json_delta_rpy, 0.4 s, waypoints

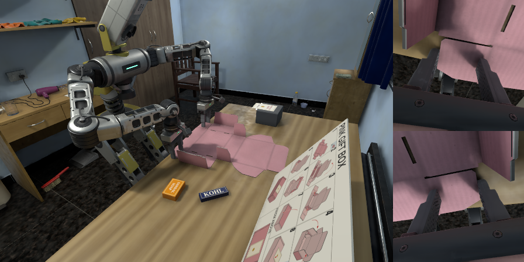R 404 -136 16, 0 7 -100, -2 -100 -7, 51. L 409 153 16, 0 -7 -100, -1 -100 7, 51. Base. Camera 835 -734 528, -42 76 -49, 89 45 -6

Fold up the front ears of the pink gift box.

{"right": {"position": {"x": -0.3, "y": 14.8, "z": 31.4}, "rotation": {"roll": 1.1, "pitch": -0.1, "yaw": 0.3}, "grip": 0.45}, "left": {"position": {"x": 0.2, "y": -13.7, "z": 30.8}, "rotation": {"roll": -1.0, "pitch": 0.1, "yaw": -0.2}, "grip": 0.45}}
